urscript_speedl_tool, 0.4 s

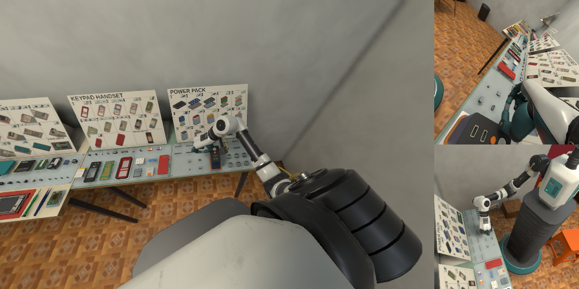R -70 617 385, -2 100 8, -100 -2 -8, 5, tips 18 32 106, 18 60 107, 7 45 64, -10 41 58, -22 41 53. Base. Head -29 54. Camera 1506, 0 82 57, 100 0 0

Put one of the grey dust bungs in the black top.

speedl(in_tool([0.042, -0.115, -0.022, -0.12, -0.40, -0.03]), a=5)
rq_move(252)
set_thumb([0.000, 0.000, 0.000])
set_index([0.000, 0.000, 0.000])
set_middle([0.000, 0.000, 0.000])
set_ring([0.000, 0.000, 0.000])
set_little([0.000, 0.000, 0.000])
set_base([0.000, 0.000, 0.000])
set_head([0.00, 0.00])
